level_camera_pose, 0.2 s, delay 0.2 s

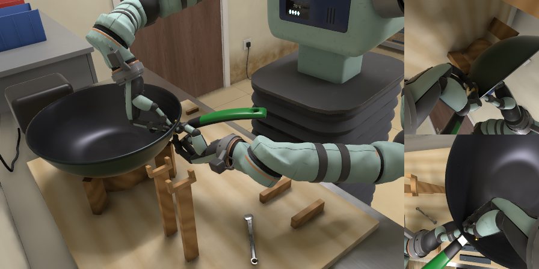R -98 379 602, 83 46 -31, -51 86 -9, 0, tips 12 35 104, 18 40 105, 3 38 104. L -83 391 604, -70 -49 52, 36 -87 -33, 3, tips 14 -27 90, 16 -48 91, 6 -37 56. Base. Camera 1397, -4 56 83, 100 7 0
R476595400583546469449586491000t500500500i500500500m500500500 L479598401430451552536413467003t500500500i500500500m500500500 B500500500

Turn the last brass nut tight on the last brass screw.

R476595400583546469449586492000t502505498i499497499 L479597400425445537501443418008t500502501i499496500m500500502
